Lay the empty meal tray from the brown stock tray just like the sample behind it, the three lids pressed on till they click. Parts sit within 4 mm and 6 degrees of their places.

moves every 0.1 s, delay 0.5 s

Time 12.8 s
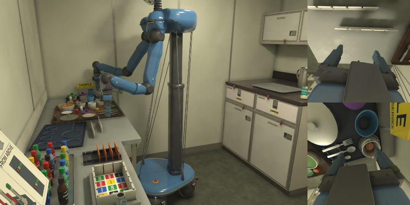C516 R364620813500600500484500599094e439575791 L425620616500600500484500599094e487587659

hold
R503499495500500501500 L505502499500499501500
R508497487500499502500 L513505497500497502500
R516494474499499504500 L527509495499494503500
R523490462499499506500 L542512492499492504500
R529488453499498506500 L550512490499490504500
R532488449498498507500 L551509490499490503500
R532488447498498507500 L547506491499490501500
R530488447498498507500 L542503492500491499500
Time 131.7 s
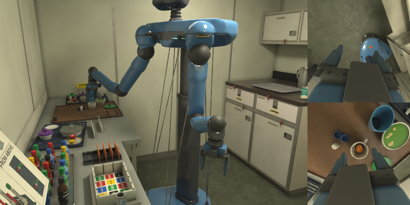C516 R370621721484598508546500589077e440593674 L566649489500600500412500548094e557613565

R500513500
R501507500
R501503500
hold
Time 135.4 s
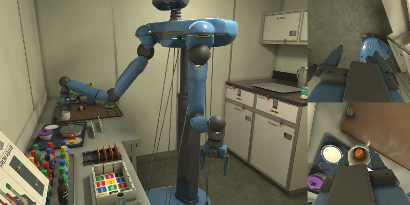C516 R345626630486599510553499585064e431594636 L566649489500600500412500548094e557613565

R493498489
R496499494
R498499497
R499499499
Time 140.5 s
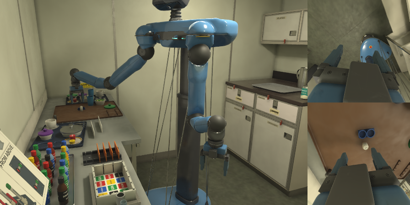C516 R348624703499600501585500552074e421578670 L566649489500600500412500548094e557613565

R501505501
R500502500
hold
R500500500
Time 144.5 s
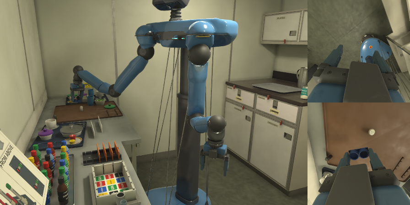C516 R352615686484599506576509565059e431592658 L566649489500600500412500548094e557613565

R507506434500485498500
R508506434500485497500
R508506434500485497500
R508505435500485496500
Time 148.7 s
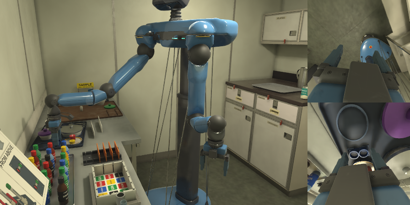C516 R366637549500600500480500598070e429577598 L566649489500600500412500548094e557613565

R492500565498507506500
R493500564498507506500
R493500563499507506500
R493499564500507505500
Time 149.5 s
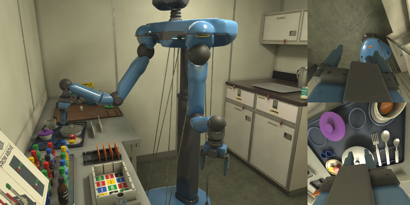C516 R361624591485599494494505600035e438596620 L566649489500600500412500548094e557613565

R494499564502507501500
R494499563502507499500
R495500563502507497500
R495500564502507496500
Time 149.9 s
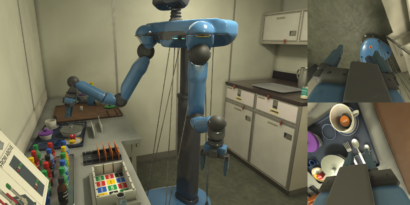C516 R358624619478597495504506600035e443601633 L566649489500600500412500548094e557613565

R495499564501506495500
R496499563500506494500
R497499561500507493500
R497499555500506493500
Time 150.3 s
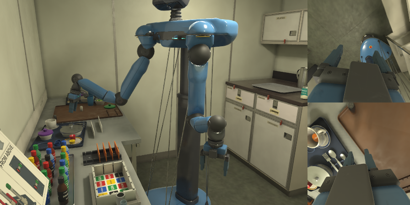C516 R356624643477597499514504599035e442601642 L566649489500600500412500548094e557613565

R497499548499505493500
R498500540499504494500
R498499533499504496500
R499499526500503497500
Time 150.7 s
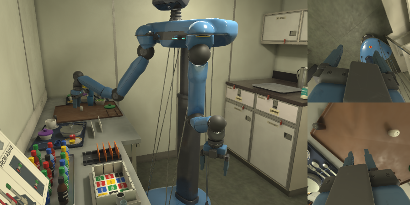C516 R355624675486599502525502597035e436597654 L566649489500600500412500548094e557613565

R499499520500502497500
R499499513
R500499509500501499500
R500500505
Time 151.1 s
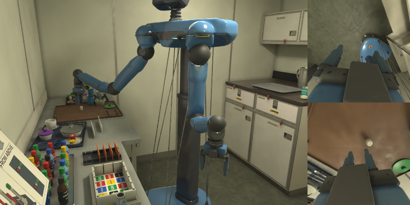C516 R354624695496600501532501595035e428588665 L566649489500600500412500548094e557613565

R500500503
R500500501
hold
hold
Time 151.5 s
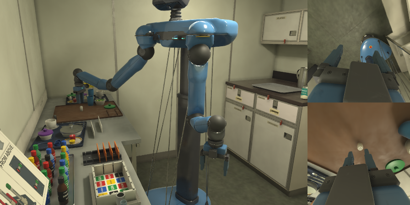C516 R353624703500600500534500594035e425582670 L566649489500600500412500548094e557613565

hold
hold
R500500499
hold
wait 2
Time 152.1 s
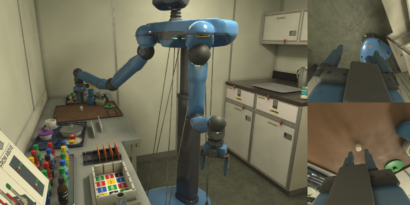C516 R353624704500600500535500594035e424582671 L566649489500600500412500548094e557613565

R500506500
R499513499
R500520499
R500523500
R500520500
R500514500
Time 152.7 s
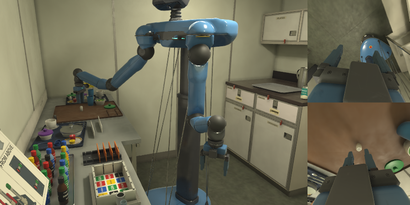C516 R353624704500600500535500594035e424582671 L566649489500600500412500548094e557613565

R500508500
hold
R500500500
R500500500500500500483
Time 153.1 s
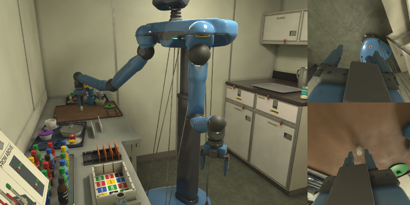C516 R353631703500600500535500594035e425583670 L566649489500600500412500548094e557613565

hold
hold
hold
hold
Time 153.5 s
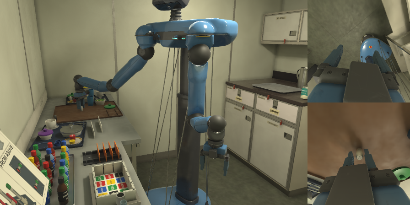C516 R353636703500600500535500594035e425583670 L566649489500600500412500548094e557613565

hold
hold
R501500500500500500496
hold
R500500500
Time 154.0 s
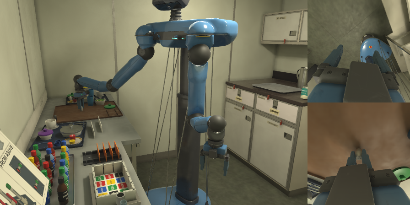C516 R353636704500600500535500594021e425583670 L566649489500600500412500548094e557613565

hold
R500498500
R500490499
R500481495500499501500
R501474478502496505500
R502473460503493508500
R503477445504490510500
R503482438504488512500
R503485435503487512500
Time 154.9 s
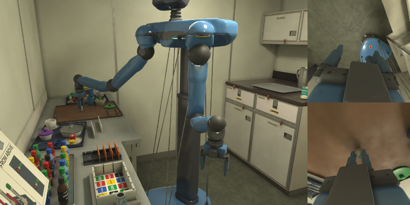C516 R353635703500600500535500594021e425583670 L566649489500600500412500548094e557613565

R504487435501487510500
R504488435500487509500
R504490434500488508500
R505492433500488505500
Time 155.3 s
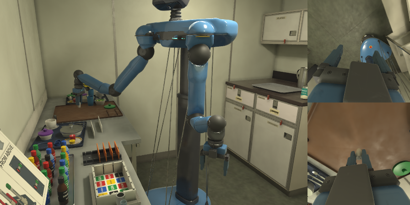C516 R353624688489599504526499597021e431592661 L566649489500600500412500548094e557613565

R505494432499487503500
R506496433499487501500
R506498433499487500500
R506501434499487499500
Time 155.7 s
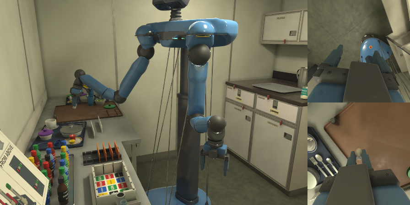C516 R355618660472596504507498600021e440600648 L566649489500600500412500548094e557613565

R507503434499488497500
R508505434500488495500
R508508435501487494500
R508510435502487493500
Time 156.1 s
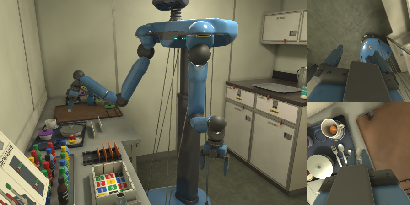C516 R357615630466594498488498599021e444602638 L566649489500600500412500548094e557613565

R508511436503488492500
R508513437504488492500
R508513439504488492500
R508512446504489492500
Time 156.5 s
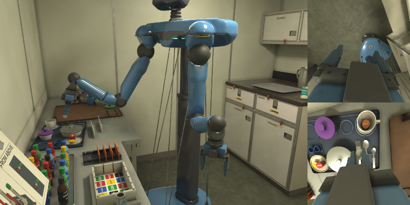C516 R359616601472595492470499595021e442600627 L566649489500600500412500548094e557613565

R507511454504491493500
R505509463503493494500
R503507472503495496500
R502505481502496497500
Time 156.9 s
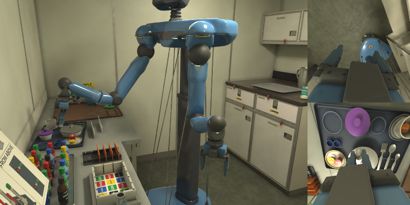C516 R363622573485599492452499588021e437593614 L566649489500600500412500548094e557613565

R502503487501497498500
R501501493
R500500497
R500500499500500500500
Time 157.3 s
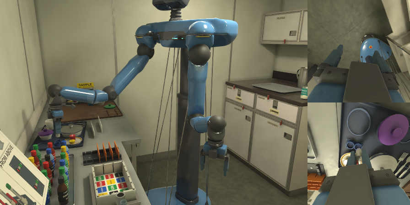C516 R365626553496600497441500581021e431581600 L566649489500600500412500548094e557613565

hold
hold
R501507501
R501513501
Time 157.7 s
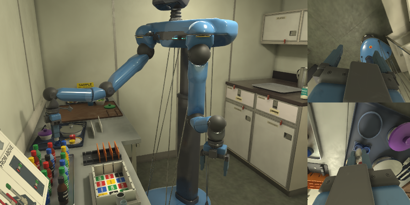C516 R366628545500600500437500577021e429575595 L566649489500600500412500548094e557613565

R501514500
R500512500
R500507500
R500503501500500500510
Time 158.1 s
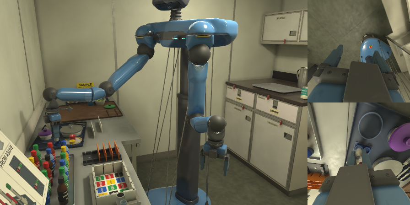C516 R366628545500600500437500577021e428574595 L566649489500600500412500548094e557613565

hold
hold
R500500500
hold
